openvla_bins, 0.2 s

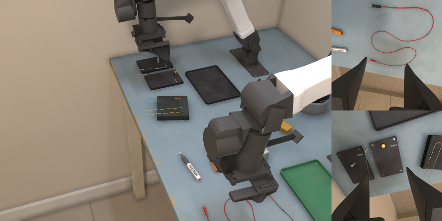R -4 -196 1239, 7 76 65, 27 61 -75, 75. L 190 164 816, -10 75 66, 34 65 -69, 75. Camera 771, -1 -76 -65

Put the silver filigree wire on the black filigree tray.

128 128 128 128 128 128 204 128 128 128 128 128 128 255
